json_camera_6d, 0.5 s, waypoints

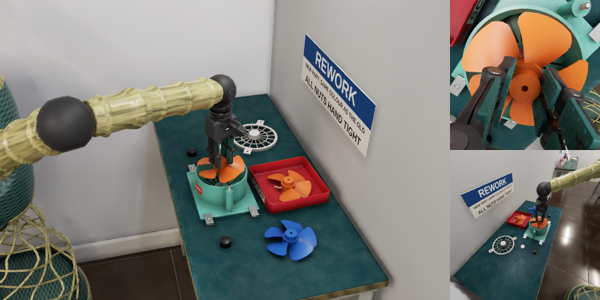R -12 24 1509, 0 82 58, -81 34 -48, 31. Camera 1025, 0 -82 -58
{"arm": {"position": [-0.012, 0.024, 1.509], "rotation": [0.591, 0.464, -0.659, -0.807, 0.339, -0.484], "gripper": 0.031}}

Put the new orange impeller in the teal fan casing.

{"arm": {"position": [-0.012, 0.029, 1.513], "rotation": [0.591, 0.465, -0.659, -0.807, 0.339, -0.484], "gripper": 0.027}}
